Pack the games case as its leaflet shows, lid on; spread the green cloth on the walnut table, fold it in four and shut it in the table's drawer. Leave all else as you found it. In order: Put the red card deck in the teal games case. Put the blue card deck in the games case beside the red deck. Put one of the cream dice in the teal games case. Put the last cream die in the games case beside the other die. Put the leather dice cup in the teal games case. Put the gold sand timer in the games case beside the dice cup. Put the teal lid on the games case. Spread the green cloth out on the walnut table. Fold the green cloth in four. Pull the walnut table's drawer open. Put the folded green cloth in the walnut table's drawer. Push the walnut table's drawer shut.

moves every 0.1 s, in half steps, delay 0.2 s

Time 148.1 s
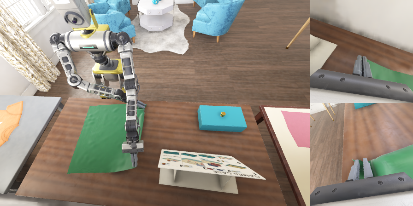C555 R467719398578562492490500400013e358659412 L461699287504563423400500495002e451663402

L500536496
L499536497
L496534498498500499500
L496532498
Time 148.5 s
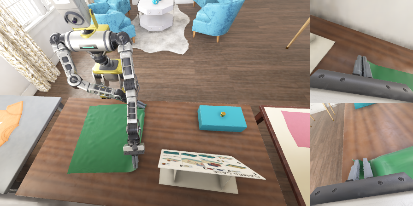C555 R467719398578562492490500400013e358659412 L460707286504562421400500495002e451662401

L497530496497500501500
L498528499
L497520501
L496510503e497494496
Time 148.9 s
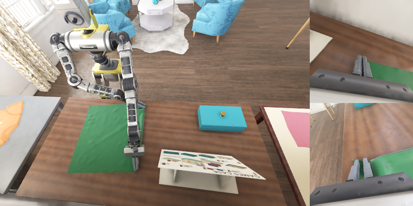C555 R467719398578562492490500400013e358659412 L460714286504561420400500495002e450657398

L497506501e498508504
Le498504504
Le499500502
Le499498502
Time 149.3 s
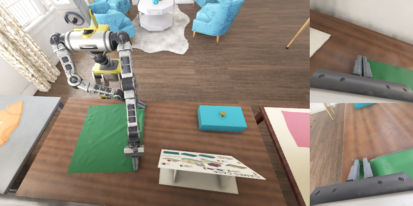C555 R467719398578562492490500400013e358659412 L459716287504561420400500495002e450654396

Le499500502
Le499500502
Le499500502
Le499498502
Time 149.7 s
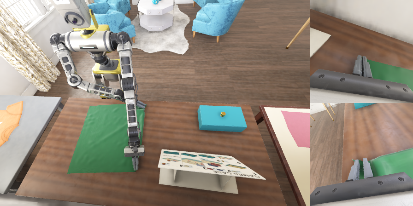C555 R467719398578562492490500400013e358659412 L459716286504561420400500495002e449654396

Le501498503
L500500500e501502503
Le501502503
hold
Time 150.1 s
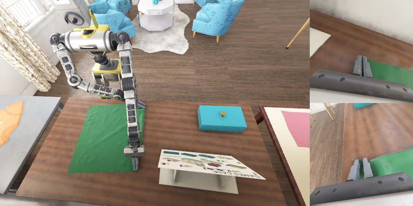C555 R467719398578562492490500400013e358659412 L459716287504561420400500495002e449654396

hold
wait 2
L500500500498500499511
hold
L500502500
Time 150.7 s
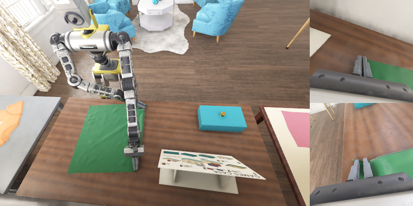C555 R467719398578562492490500400013e358659412 L459716287504561421400500495002e450655396

hold
R496500500501500503507 L500500500500500500514
R487476500502500505500e487480482
R476452499501500507509e473466469 L502500501502500501509
